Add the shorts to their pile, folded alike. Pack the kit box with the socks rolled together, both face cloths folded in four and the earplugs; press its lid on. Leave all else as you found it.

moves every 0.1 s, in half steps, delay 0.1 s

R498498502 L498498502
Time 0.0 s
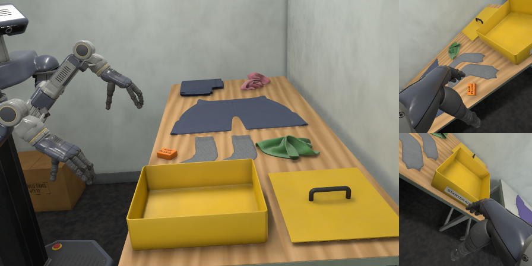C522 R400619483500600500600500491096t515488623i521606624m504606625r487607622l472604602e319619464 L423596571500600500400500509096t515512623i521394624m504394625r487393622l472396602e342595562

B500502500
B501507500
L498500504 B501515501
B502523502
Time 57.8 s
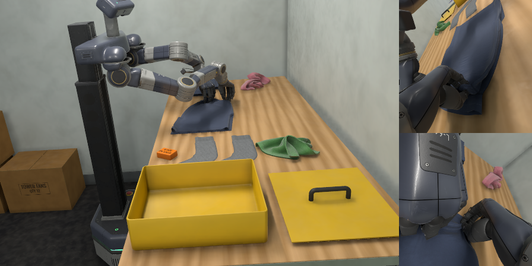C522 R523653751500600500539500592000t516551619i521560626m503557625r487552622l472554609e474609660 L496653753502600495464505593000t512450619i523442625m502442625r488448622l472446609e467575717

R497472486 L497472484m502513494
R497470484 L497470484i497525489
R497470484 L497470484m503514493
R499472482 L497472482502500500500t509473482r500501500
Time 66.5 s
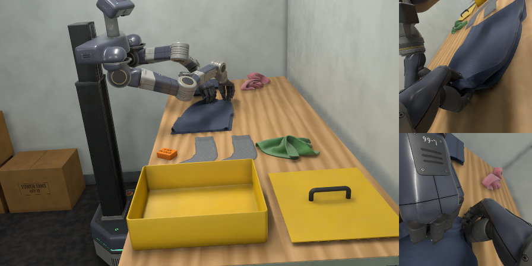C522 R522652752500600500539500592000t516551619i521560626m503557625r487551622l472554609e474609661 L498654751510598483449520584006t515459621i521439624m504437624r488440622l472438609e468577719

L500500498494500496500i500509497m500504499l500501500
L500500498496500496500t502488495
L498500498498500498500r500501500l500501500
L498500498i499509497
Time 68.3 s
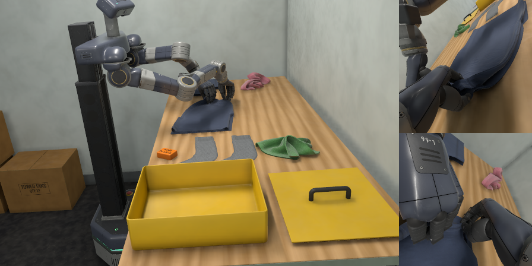C522 R522652752500600500539500592000t516551619i521560626m503557625r487551622l472554609e474609661 L498654751513597479450525583005t515459622i521439625m504439625r487443622l472441609e469577721

R499486490 L498484492508504504500m500505498
R499478484e505486486 L497474488512506505500t502485494
R497472482 L495468484514508507500
R497472480 L495468482514508507500
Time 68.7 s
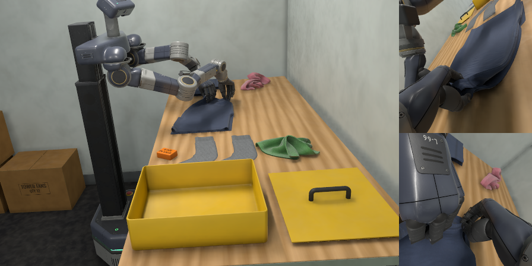C522 R523650750500600500539500592000t516551619i521560626m503557625r487551622l472554609e475607659 L498651750510598484451519585005t516459622i521439625m504439625r487444622l472442609e467575717

R497472480 L497468482510506505500e477478475
R499470476l500499500 L497466480508506506500m500505498
R497470478 L495466478506506504500
R497472476 L495468476506504502500
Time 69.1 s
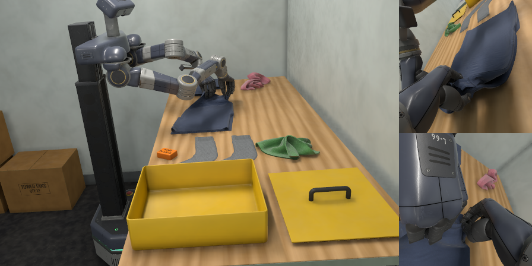C522 R523644746500600500539500592000t516551619i521560626m503557625r487551622l472553609e475605655 L497644746504600492455509589005t516459622i521439625m504439625r487444621l472442609e461570710

R497472478 L495470476506504504500
R499472478 L495472476506504504500
R499474480 L495472476504504502500e477506475
R497476480 L495474476504504502500e476516473
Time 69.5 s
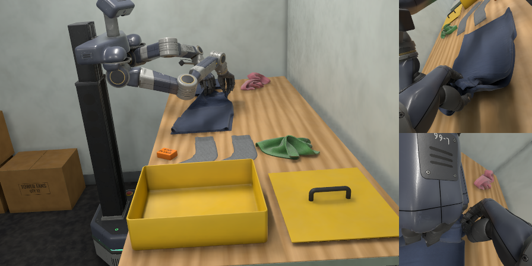C522 R522638741500600500539500592000t516551619i521560626m503557625r487551622l472553609e476604651 L496638741502600497458504591005t516459622i521439625m504439625r487444621l472442609e455567705

R497478480 L495478476504504502500e479512479
R497484486 L497486482504502502500e485514485
L498492492
R498498500
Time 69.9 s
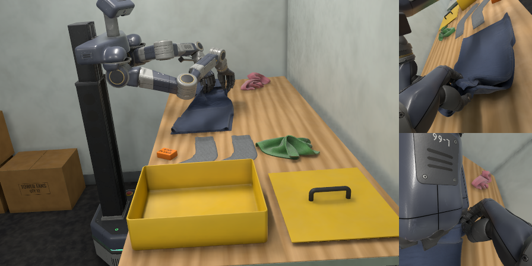C522 R522633737500600500539500592000t516551619i521560626m503557625r487551622l472553609e476602648 L496633737500600500460500592005t516459622i521439625m504439625r487444621l472442609e450570700

hold
R498498500
hold
hold
hold
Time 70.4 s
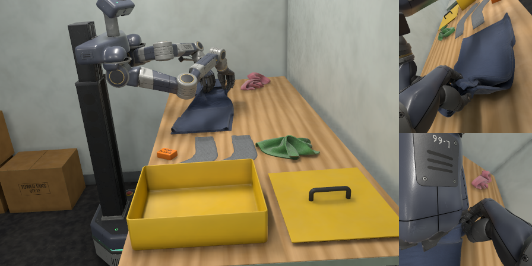C522 R522633737500600500539500592000t516551619i521560626m503557625r487551622l472553609e476602648 L496633736500600500460500592005t516459622i521439625m504439625r487444621l472442609e450571700

R500498500
hold
hold
hold
R497484490 L497486490500502500500e494508492
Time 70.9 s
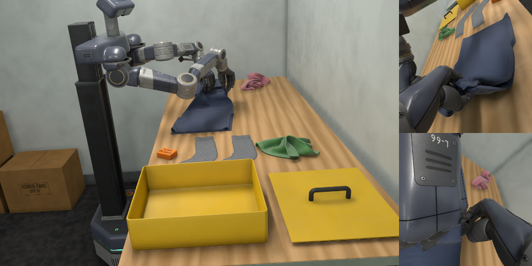C522 R523633737500600500539500592000t516551619i521560626m503557625r487551622l472553609e476602648 L496633736500600500460500592005t516459622i521439625m504439625r487444621l472442609e450570700

R497470478 L495472478e485506489
R498464472 L494466470e479508483
R498464470 L494464470500502500500e481512485
R498466468 L494466468e479508485
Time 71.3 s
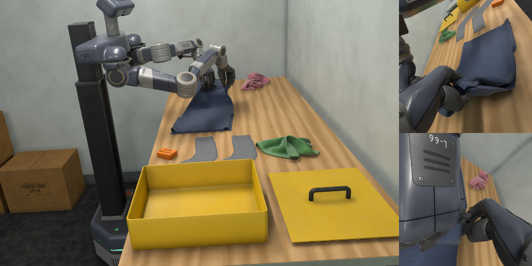C522 R523627732500600500539500592000t516551619i521560626m503557625r487551622l472553609e476600645 L495627732500600500461500592005t516459622i521439625m504439625r487444621l472442609e447572697

R498466468 L496466468e481510487
R498466466 L496466466498502500500e481514485
R498468464 L494468466e481504489
R498468464 L494468462500502500500e479510487
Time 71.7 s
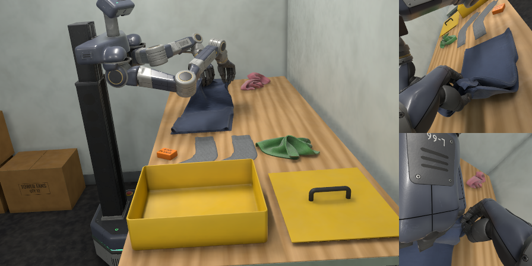C522 R523620725500600500539500592000t516551619i521560626m503557625r487551622l472553609e476597640 L495620724500600500463500593004t516459622i521439625m504439625r487444621l472442609e442574693

R498468462 L494468460500502500500e479514487
R498468458 L494470458e479508489
R497470456t505527483 L496470458e479508489
R497468456 L495468456e481510491
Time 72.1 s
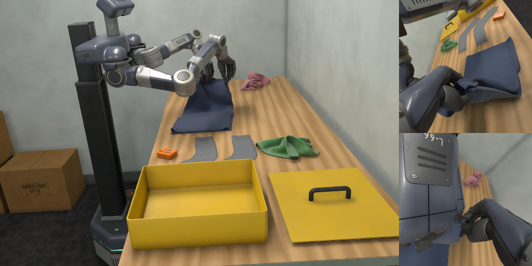C522 R522613716500600500539500592000t516551619i521560626m503556625r487551622l472553609e475595634 L494613715500600500464500593004t516459622i521439625m504439625r487444621l472442609e436576690

R499468454 L493470452e479508491
R499470450i498473488r500499500 L493470450e475506489
R497474448 L493472448e477504491
R497478448m501487494 L493478448
